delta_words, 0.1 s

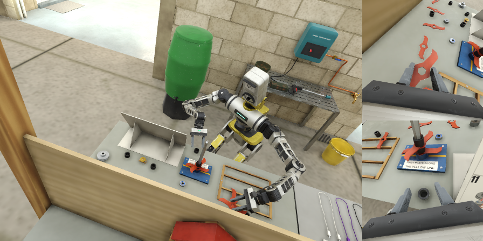R 315 1112 1004, 4 68 -73, -100 0 -6, 60. L 470 1044 562, -73 68 1, 2 0 100, 41. Base. Camera 1169, 12 66 74, 98 -18 0

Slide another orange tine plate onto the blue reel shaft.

L left 20 up 36 away 34 cw 8 close 10 B500500500
